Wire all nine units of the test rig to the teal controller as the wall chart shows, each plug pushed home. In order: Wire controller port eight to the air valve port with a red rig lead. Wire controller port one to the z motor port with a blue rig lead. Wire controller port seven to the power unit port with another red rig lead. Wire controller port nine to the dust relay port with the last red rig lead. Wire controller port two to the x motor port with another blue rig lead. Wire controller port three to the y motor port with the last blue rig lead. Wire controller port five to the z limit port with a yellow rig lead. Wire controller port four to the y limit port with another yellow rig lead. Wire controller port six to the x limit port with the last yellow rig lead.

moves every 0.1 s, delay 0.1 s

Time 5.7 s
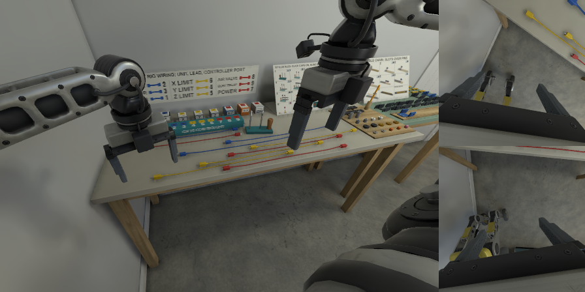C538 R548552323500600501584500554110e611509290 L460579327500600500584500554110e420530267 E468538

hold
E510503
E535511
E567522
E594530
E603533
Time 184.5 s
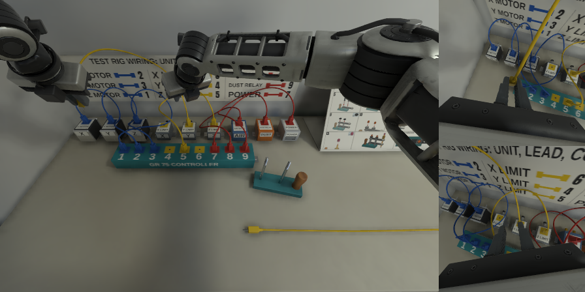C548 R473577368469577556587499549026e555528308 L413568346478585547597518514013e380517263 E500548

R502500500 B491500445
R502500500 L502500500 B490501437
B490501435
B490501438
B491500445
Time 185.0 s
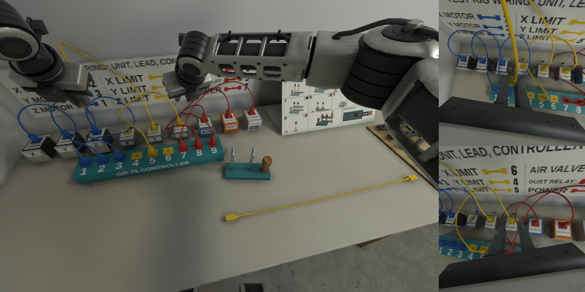C548 R474577369469577556587500550026e554528310 L414568347477585547597518514013e380517262 E500548

B493500458
R499500500 B496500474
L498500500
R498500500
hold
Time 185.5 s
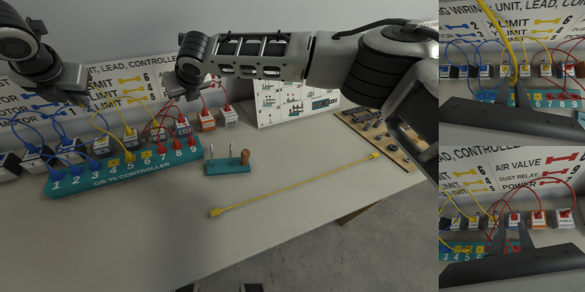C548 R473577369468577556587500550026e556528308 L413568347477585547597518514013e381517265 E500548

hold
hold
R500500500 L503503494503498498500
L505508488506495497500
L508516480509492495500
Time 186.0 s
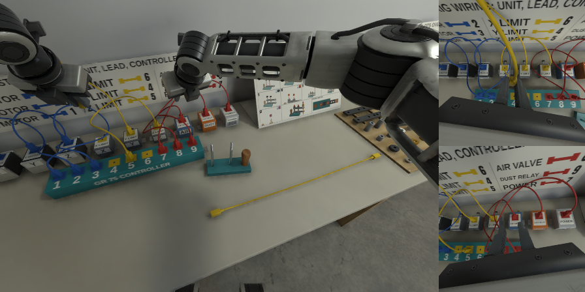C548 R473577369469577556587500550026e556528308 L414569345478584549597515517013e380518264 E500548

L510524475511490493500
L510534476511491493500
L509543481509493495500
L505549489505496497500
L502550495502498498500e503510510
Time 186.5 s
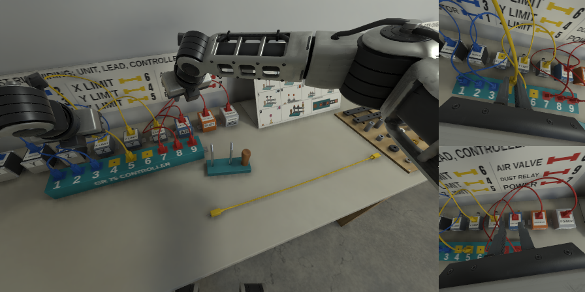C548 R473577368469577556587500550026e556528308 L419586334478577560594501533013e376526257 E500548

L501543498e504509512
L500532500e503512509
Re500500500 L500521500e502511504
L500511500
L500505500
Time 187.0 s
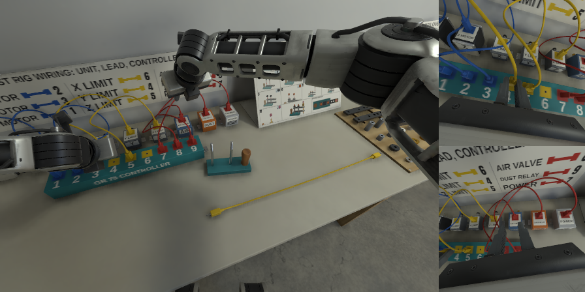C548 R473577368469577556587500550026e556528308 L419604333478577560594500534013e378532262 E500548

L500502500
hold
hold
hold
L500501500501500500500
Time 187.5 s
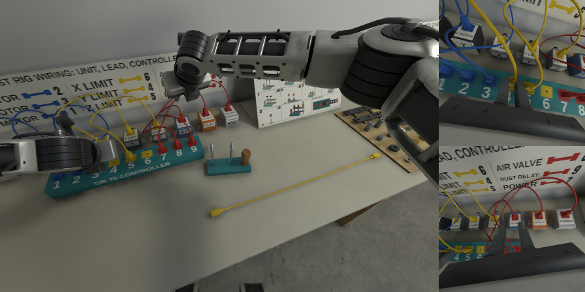C548 R473577369469577556587500550026e556528308 L419605333478577560594500534013e378533262 E500548

L500503499
L500505499
L500506500
L499506500
L499506500
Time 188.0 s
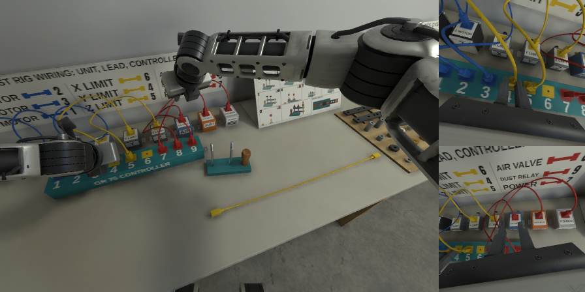C548 R473577368469577556587500550026e556528308 L419608333478576561594500534013e378533262 E500548

L500506500
L500506499500500501500
L500507499
L500509499
L500508499
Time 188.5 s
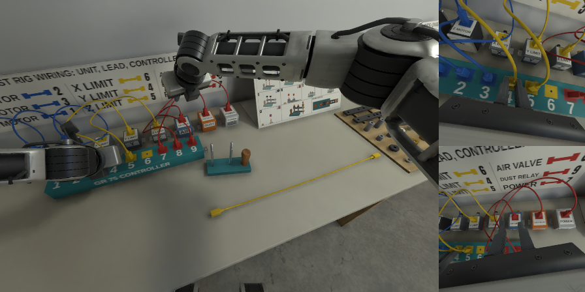C548 R473577369469577556587500550026e555528308 L419610333477575562594500534013e378535264 E500548

L500510499
L500512499
L500513499
L500510499
hold
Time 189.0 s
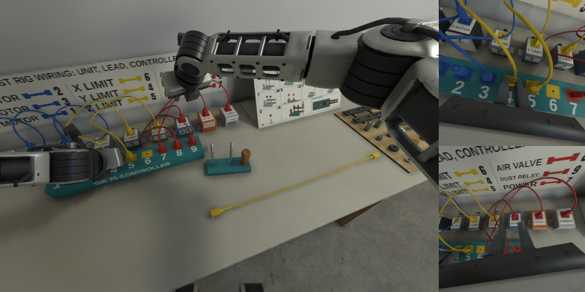C548 R473577369469577556587500550026e555528308 L419611333477574563594500534013e379536265 E500548

hold
L500506499
L500503499498500499513
L500502499
hold
hold
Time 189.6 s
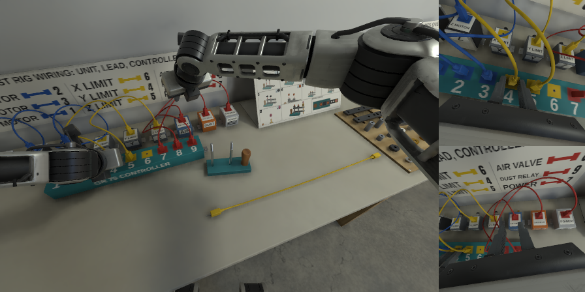C548 R473577368469577556587500550026e556528308 L419612333477576561594500534026e379535264 E500548

hold
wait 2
R509501498499498497500 L501495497
R520501496498496494500 L503489493
R536501494496493490500 L505479489
R550502492495490486500 L506470485
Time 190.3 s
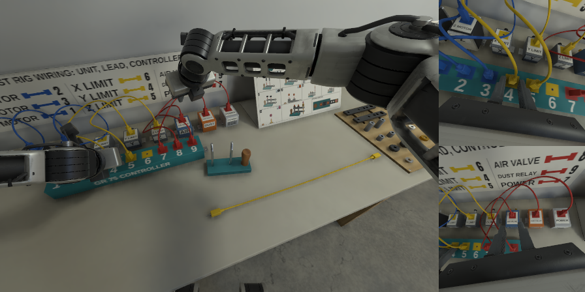C548 R478577368470579554585496552026e559527308 L420609331477576561594500534026e378535263 E500548

R561502490494488483500e536487495 L506460484499501500500e492488483
R567502489492487481500e537485492 L508454484498502501500e495486483
R570502489492486480500 L514456485495504502500e500487495
R571502489492486479500 L521463487491507504500e503485509
R571501489492486479500 L530474489487511507500e511481528
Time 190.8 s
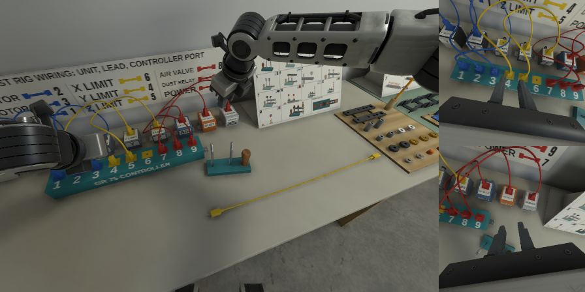C548 R510578363487591539567479571026e578521304 L424588323479578559595502531026e375529255 E500548

R571501489492487479500 L536484489483515509500e520478541
R572502489492487479500 L540491488480517509500e527476545
R572500489492486480500 L542493488479517510500
R572500489492486480500 L542495487479518510500
R572500490493486479500 L542497487479518510500
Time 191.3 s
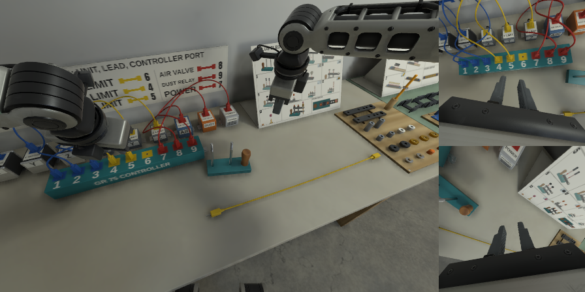C548 R548579356515595526537471588026e595517296 L444579316479590538597523500026e387517275 E500548

R571502490493487479500e522494482 L541499488479518510500
R569505491493487480500 L541500488479518510500
R566514492493488481500 L541500488479517509500
R562523492493488482500 L541501488479517509500
R559531492494489483500 L539506488479518510500
